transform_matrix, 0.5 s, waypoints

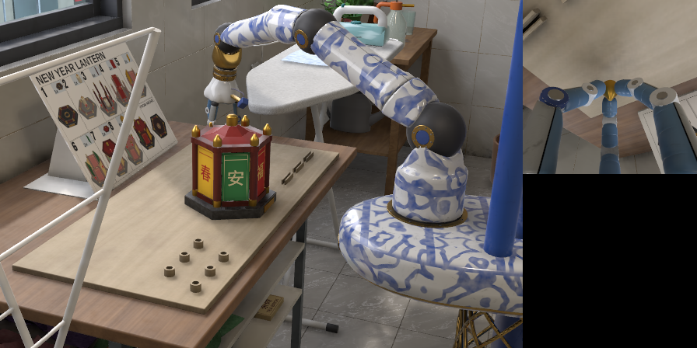R 577 -412 56, 12 -10 -99, 95 29 9, 12, tips 0 -14 146, 13 7 146, -11 6 146. Base. Camera 187 1442 671, 14 -92 -36, -99 -16 3
matrix: -0.278 0.952 0.125 0.577 0.952 0.291 -0.098 -0.412 -0.130 0.092 -0.987 0.056; gripper: 0.012; thumb: 0.000 -0.014 0.146; index: 0.013 0.007 0.146; middle: -0.011 0.006 0.146
base: 0.000 0.000 0.000

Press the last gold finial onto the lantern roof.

matrix: -0.156 0.982 0.108 0.561 0.980 0.168 -0.111 -0.309 -0.127 0.088 -0.988 0.118; gripper: 0.011; thumb: 0.000 0.007 0.133; index: -0.013 -0.009 0.126; middle: 0.016 -0.009 0.125
base: 0.000 0.000 0.001
